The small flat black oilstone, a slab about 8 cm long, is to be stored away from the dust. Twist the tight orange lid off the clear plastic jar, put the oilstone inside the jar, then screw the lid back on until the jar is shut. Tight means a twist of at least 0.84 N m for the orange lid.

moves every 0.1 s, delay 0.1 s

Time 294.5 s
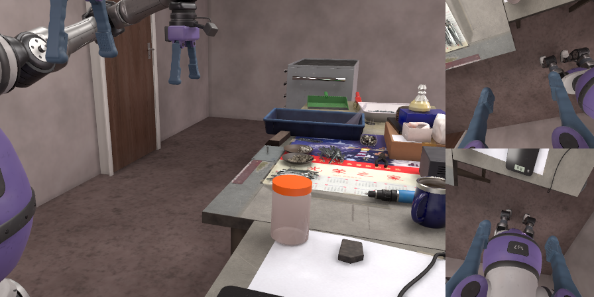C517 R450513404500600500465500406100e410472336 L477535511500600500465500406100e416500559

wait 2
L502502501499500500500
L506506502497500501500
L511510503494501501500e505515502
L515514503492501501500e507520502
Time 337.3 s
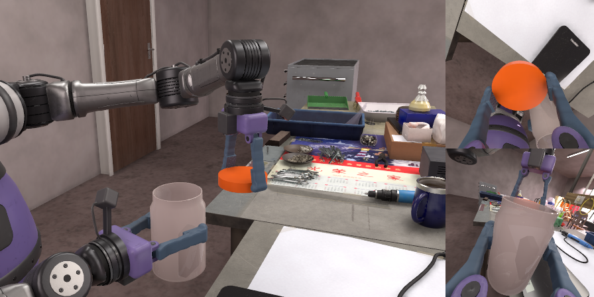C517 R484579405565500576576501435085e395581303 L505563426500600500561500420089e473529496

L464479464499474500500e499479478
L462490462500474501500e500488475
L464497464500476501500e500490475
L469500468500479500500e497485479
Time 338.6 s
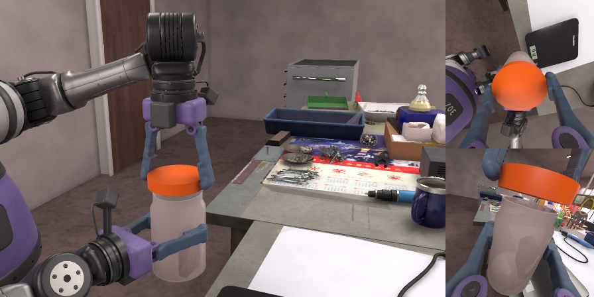C517 R484579405565500576576501435085e395580303 L482561403500600500593500463089e472519482

L500510500
L500509500
L500506500
L500504500500502500500
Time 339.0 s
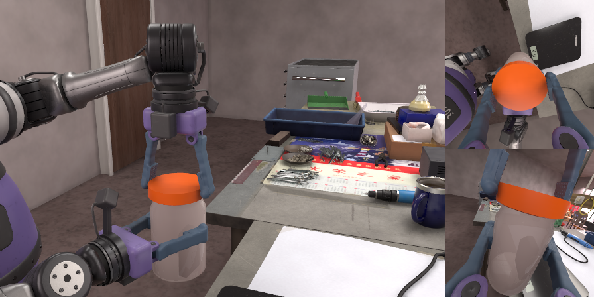C517 R484579405565500576576501435085e395580303 L482565404500600500593500463089e472521483

L500502500500513500500
R500499500500500500500 L500501500500527500500
R500499500 L500501500500540500500
L500501500500549500500
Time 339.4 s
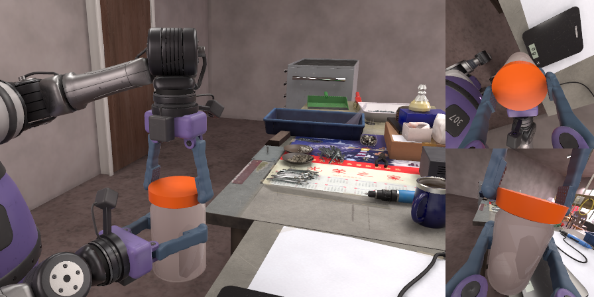C517 R484579405565500576576500435085e394581303 L482566404500600500579500439089e473523482

L500501499500553500500e501504499
L500501499500553500500
L500500500500553500500
L500501500500554500500
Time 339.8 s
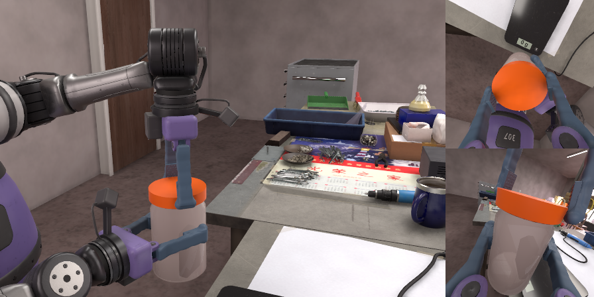C517 R484579405565500576576500435085e394581303 L482566403500600500512500401089e473525482

L500501500500554500500e501505499
L499501500500553500500
L499500500500553500500
L500500500500554500500e501505498
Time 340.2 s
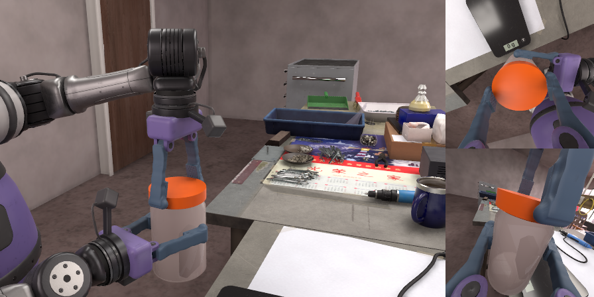C517 R484579405565500576576500435085e394581303 L482566403500600500436500423089e474528481

L500501500500554500500
L500500500500553500500e501504499
L499500500500553500500
L499501500500554500500e500500500
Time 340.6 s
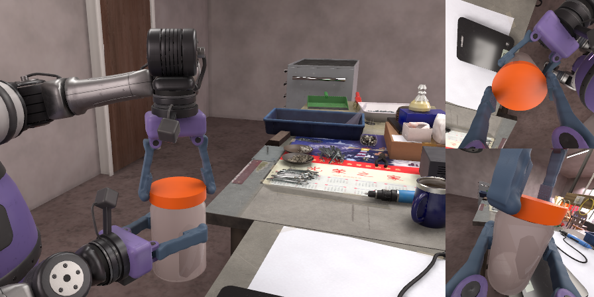C517 R484579405565500576576500435085e394580303 L482566403500600500400500494089e474530481

L499501500500554501500e498491502
L500500500500553501500
L499499500499553500500
L500500500499554500500e501504499
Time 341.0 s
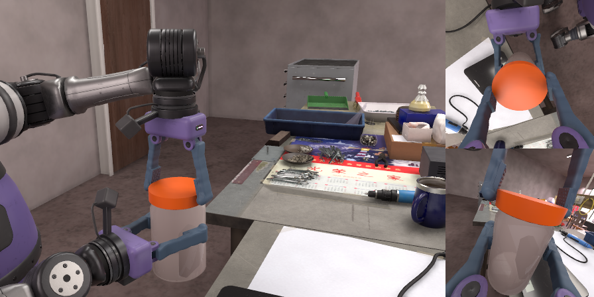C517 R484579405565500576576500435085e394581303 L482566403500600500434500575089e474529481

L500500500500554500500
L500500500500553500500e500501501
L500500500500553500500e499494501
L500500501500554500500e499494502
